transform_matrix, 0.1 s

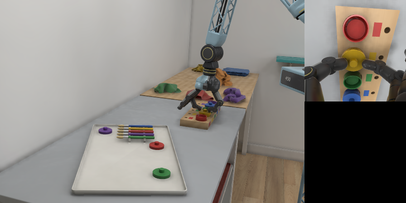R 420 -328 57, 5 -1 -100, 86 -50 5, 29, tips 0 -28 157, 30 113 166, 0 24 160, -30 112 167. Base. Camera 962 1182 510, -18 -95 -25, -98 18 4
matrix: 0.504 0.862 0.051 0.420 0.863 -0.504 -0.014 -0.328 0.013 0.051 -0.999 0.057; gripper: 0.029; thumb: 0.000 -0.028 0.157; index: 0.030 0.113 0.166; middle: 0.000 0.024 0.160; ring: -0.030 0.112 0.167
base: 0.000 0.000 0.000

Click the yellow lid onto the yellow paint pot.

matrix: 0.504 0.862 0.051 0.425 0.863 -0.504 -0.014 -0.322 0.013 0.051 -0.999 0.062; gripper: 0.033; thumb: 0.000 -0.031 0.158; index: 0.030 0.123 0.159; ring: -0.030 0.118 0.163
